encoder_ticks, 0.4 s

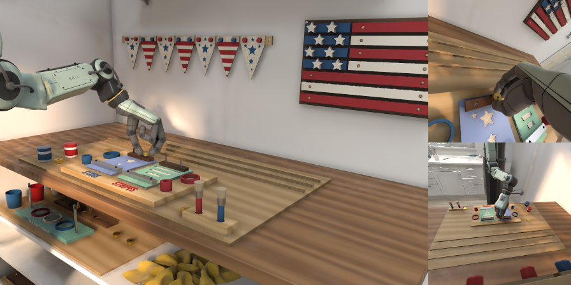R joints -42 7 89 -33 -76 62, 528 274 68, 3 1 -100, 95 -30 2, 16, tips 20 38 148, 31 74 150, 8 73 150, -13 51 67. Torso joints 780. Base. Camera 192 -825 380, 45 86 -24, 89 -45 2
1565,2130,3059,1670,1180,2757,16,20,38,148,31,74,150,8,73,150,-13,51,67,780,0,0,2048

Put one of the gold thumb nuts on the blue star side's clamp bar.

1528,2268,2866,1613,949,3146,1,22,53,144,30,68,148,8,68,147,-13,50,68,780,0,0,2048
